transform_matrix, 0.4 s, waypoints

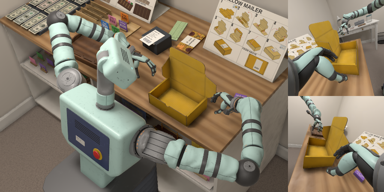R 482 -203 926, -23 50 -84, 62 73 27, 41, tips 13 13 104, 18 66 105, 4 66 105. L 445 161 926, -23 -42 -88, -59 78 -22, 58, tips 13 -4 105, 18 -75 105, 3 -74 105. Base. Camera -508 -832 2230, 47 50 -72, 67 -74 -8
right matrix: -0.748 0.624 -0.228 0.482 0.461 0.735 0.498 -0.203 0.478 0.267 -0.837 0.926; gripper: 0.041; thumb: 0.013 0.013 0.104; index: 0.018 0.066 0.105; middle: 0.004 0.066 0.105
left matrix: -0.775 -0.590 -0.228 0.445 -0.470 0.778 -0.416 0.161 0.423 -0.215 -0.880 0.926; gripper: 0.058; thumb: 0.013 -0.004 0.105; index: 0.018 -0.075 0.105; middle: 0.003 -0.074 0.105
base: 0.000 0.000 0.000

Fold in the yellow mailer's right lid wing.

right matrix: -0.531 0.794 -0.297 0.522 0.515 0.580 0.631 -0.210 0.673 0.182 -0.717 0.923; thumb: 0.013 0.012 0.104; index: 0.018 0.067 0.105; middle: 0.004 0.067 0.105
left matrix: -0.915 -0.393 -0.094 0.437 -0.351 0.888 -0.297 0.139 0.201 -0.239 -0.950 0.926; gripper: 0.062; thumb: 0.013 -0.002 0.105; index: 0.018 -0.077 0.105; middle: 0.003 -0.077 0.105
